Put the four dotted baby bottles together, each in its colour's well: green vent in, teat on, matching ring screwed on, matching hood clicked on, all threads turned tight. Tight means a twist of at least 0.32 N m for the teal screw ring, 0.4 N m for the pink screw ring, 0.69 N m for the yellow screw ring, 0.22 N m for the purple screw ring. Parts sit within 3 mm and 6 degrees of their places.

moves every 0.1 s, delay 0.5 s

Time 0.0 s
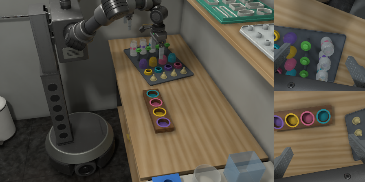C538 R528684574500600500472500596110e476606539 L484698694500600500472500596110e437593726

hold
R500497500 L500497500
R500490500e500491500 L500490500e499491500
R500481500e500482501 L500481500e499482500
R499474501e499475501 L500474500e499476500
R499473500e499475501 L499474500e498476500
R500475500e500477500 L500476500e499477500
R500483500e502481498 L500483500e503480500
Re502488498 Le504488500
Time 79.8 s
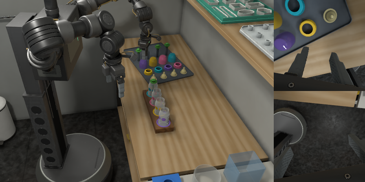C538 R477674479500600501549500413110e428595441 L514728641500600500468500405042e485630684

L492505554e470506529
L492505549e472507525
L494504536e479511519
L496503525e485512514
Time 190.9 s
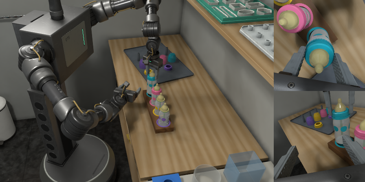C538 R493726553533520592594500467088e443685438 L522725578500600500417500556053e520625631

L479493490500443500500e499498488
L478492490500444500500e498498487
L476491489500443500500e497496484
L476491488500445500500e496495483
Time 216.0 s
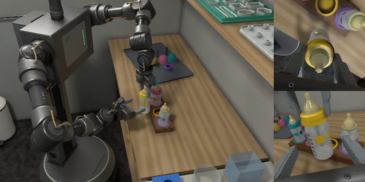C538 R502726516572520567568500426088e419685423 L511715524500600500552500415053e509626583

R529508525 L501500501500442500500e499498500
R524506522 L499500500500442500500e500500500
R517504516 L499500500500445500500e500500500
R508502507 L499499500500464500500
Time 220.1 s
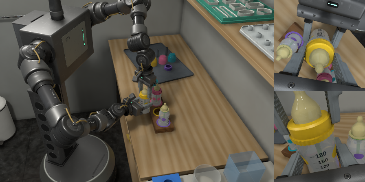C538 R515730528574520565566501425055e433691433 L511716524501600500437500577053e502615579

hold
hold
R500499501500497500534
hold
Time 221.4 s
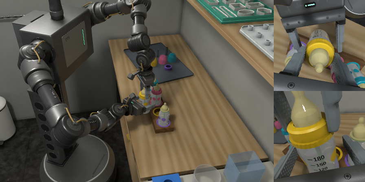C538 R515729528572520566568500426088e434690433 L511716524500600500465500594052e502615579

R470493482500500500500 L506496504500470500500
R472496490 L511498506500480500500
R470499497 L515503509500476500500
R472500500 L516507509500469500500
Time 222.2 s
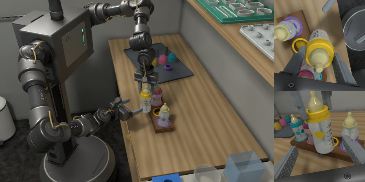C538 R496725515572520566568500426088e414684421 L514716526500600500404500527052e507622583

L514507508500464499500
L513508508500464500500
L513508507500464500500
L514508508500465500500
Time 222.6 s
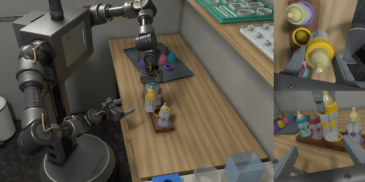C538 R489725514572520566568500426088e409685420 L519718529500600500401500486052e510626586

L516509509500465500500e504505506
L516509509500471500500e503502506
L515508508500482499500
L510505506500492499500
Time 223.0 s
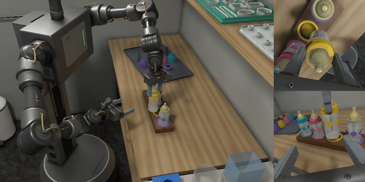C538 R488725514572520567568500427088e409685419 L525721532500600500420500440052e514632589

L505503504500497500500
hold
L500500500
hold
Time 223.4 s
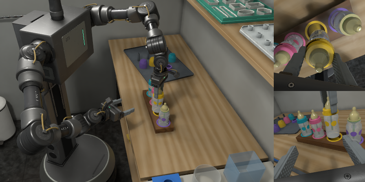C538 R488725514572520567568500427088e409685419 L530725536500600500456500410052e516635592

hold
hold
R499500501
hold
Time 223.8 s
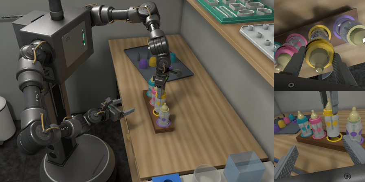C538 R488725514572520567568500427088e409685419 L533726537500600500463500407052e516636593

hold
R499500500
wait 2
L499506500499500499500
L499513500499500498500
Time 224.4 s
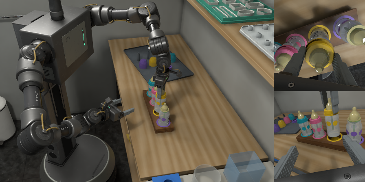C538 R488725514572520567568500427088e409685419 L533726537500600500463500407052e516636593

L500517501
L501517501
L500515500500500499500
L499513500
L499507500
L499503500500500500514
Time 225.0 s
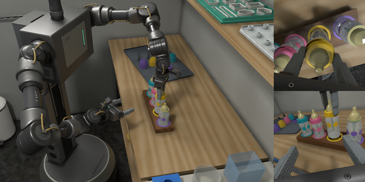C538 R488725514572520567568500427088e408685419 L533729537501600500463500407052e517638593

L500500500
hold
hold
hold
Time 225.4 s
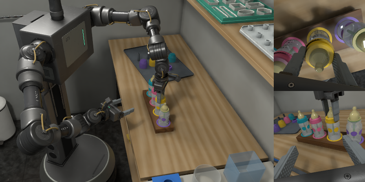C538 R488725514572520567568500427088e408685419 L533735537503600500463501407052e517642592

hold
L500489500
L500476500500500500508
L500465500
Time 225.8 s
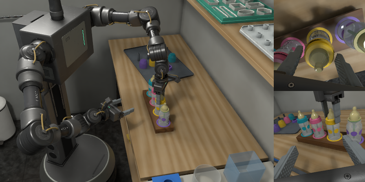C538 R488725514572520567568500427088e408685419 L533736537503600500463501407066e517642592

L500461502
L502468509500497500500
L504479518500494500500
L508492532500489501500e509491530
L511499544500485501500e510488540
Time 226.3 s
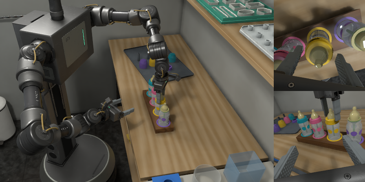C538 R488725514572520567568500427088e408685419 L533732537503600500463501407066e517640593

L512504552500480501500e511493546
L512507556500478500500e512501552
L513509558500476500500e511507553
L513510558500474501500e508508553
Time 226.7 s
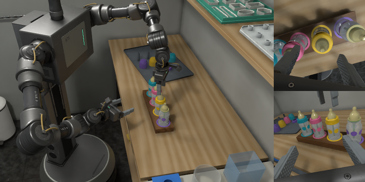C538 R488725514572520567568500427088e408685419 L533719540503600500466501406074e517632597

L513511557500473502500
L513511557500473501500
L513511557500472501500
L513511556500472501500
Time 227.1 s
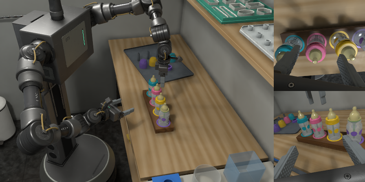C538 R488725514572520567568500427088e408685419 L537720560502600500490500400074e521629615

L513512556500472501500
L513512556500472500500e492510543
L513512556500471500500e490509541
L513512557500471500500e488509541
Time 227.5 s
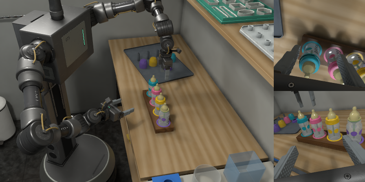C538 R488725514572520567568500427088e408685419 L542724583501600500527500404074e522633636

L512513557500472500500
L513514557501473500500
R500500500 L513514556501474500500
L513514556501475500500
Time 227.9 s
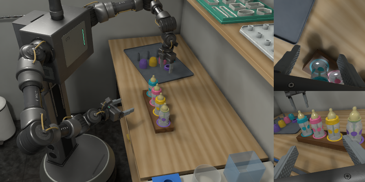C538 R488725514572520567568500427088e408685419 L547730608500600500565500424074e518639660

L513515556500476500500
L513517554500477499500
L511519549500480499500
L509521541500484500500
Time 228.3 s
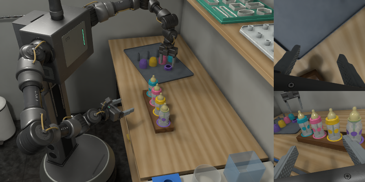C538 R488725514572520567568500427088e408685419 L550734628500600500587500451074e514642671

L506520525500490500500
L504517512
L501510503
L500504500501500500500
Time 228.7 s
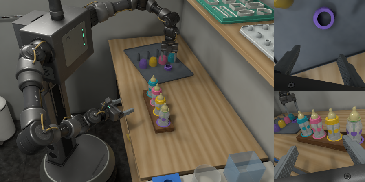C538 R488725514572520567568500427088e408685419 L555741650500600500598500483074e508648682

L500500500
hold
hold
L500508500
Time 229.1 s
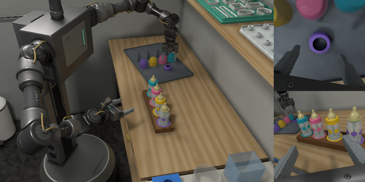C538 R488725514572520566568500427088e408685419 L557749662500600499600500499074e507653684

L500518499
L500526500
L501527500
L500522500
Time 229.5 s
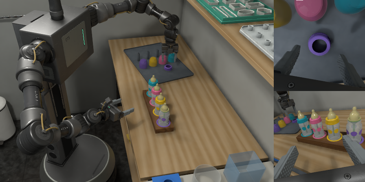C538 R488725514572520567568500427088e408685419 L557750662500600500600500499074e507653684

L499516500
L499508500
hold
hold
